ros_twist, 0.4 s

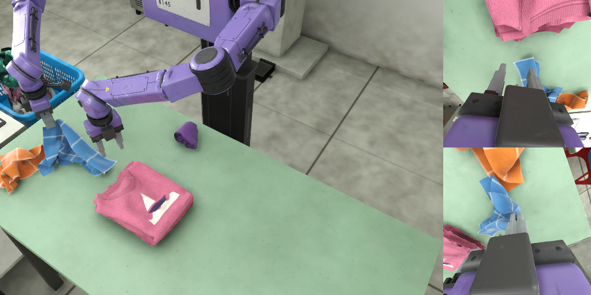R 541 -229 918, 0 0 -100, -49 -87 0, 2. L 501 -17 897, 0 1 -100, 92 -39 0, 46. Base. Camera 984 705 1835, -54 -36 -76, -55 84 0

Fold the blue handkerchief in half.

right_twist: {linear: {x: 0.000, y: 0.000, z: 0.000}, angular: {x: 0.00, y: 0.00, z: 0.00}}
right_gripper: {position: 0.006}
left_twist: {linear: {x: 0.001, y: -0.013, z: -0.012}, angular: {x: 0.02, y: 0.01, z: 0.07}}
left_gripper: {position: 0.046}
cmd_vel: {linear: {x: 0.000, y: 0.000}, angular: {z: 0.000}}
